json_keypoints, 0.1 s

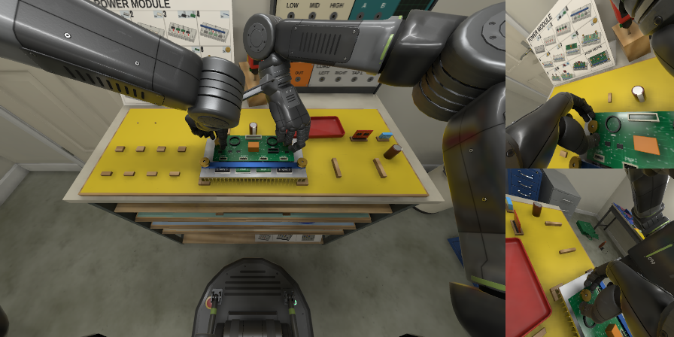R 483 -94 78, 0 0 -100, -85 -53 0, 28, tips 15 25 124, 24 68 126, 6 68 125, -10 40 66, -22 39 60. L 483 90 77, 1 0 -100, -85 -53 -1, 28, tips 15 -25 125, 24 -68 125, 7 -69 125, -10 -40 66, -21 -39 59. Base. Head 0 45. Camera 180 0 411, 54 0 -84, 0 -100 0
{"right": {"points": [483.2, -94.0, 197.8, 502.9, -81.2, 77.7, 462.3, -106.6, 77.9], "thumb": [14.8, 25.4, 124.3], "index": [23.8, 68.4, 125.5], "middle": [6.5, 68.3, 125.2], "ring": [-10.0, 40.5, 66.0], "little": [-21.7, 38.9, 59.8]}, "left": {"points": [482.4, 90.2, 196.6, 462.9, 77.4, 76.4, 503.9, 102.8, 76.7], "thumb": [14.7, -25.2, 124.6], "index": [23.7, -68.1, 125.1], "middle": [6.6, -68.9, 125.0], "ring": [-10.2, -40.3, 65.7], "little": [-21.4, -39.3, 59.3]}, "base": [0.0, 0.0, 0.000], "head": [0.000, 0.785]}

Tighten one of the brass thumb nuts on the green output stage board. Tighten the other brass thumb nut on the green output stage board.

{"right": {"points": [482.2, -93.9, 197.9, 501.7, -82.1, 78.0, 463.4, -105.5, 77.9], "thumb": [14.8, 27.4, 124.3], "index": [23.8, 65.4, 125.5], "middle": [6.5, 65.3, 125.2], "ring": [-10.0, 40.4, 65.2], "little": [-21.4, 38.9, 59.4]}, "left": {"points": [482.4, 90.4, 196.5, 464.3, 78.7, 76.3, 502.4, 101.8, 76.6], "thumb": [14.7, -29.2, 124.6], "index": [23.7, -66.1, 125.0], "middle": [6.6, -66.9, 125.0], "ring": [-10.3, -40.2, 65.8], "little": [-21.8, -39.6, 59.2]}}
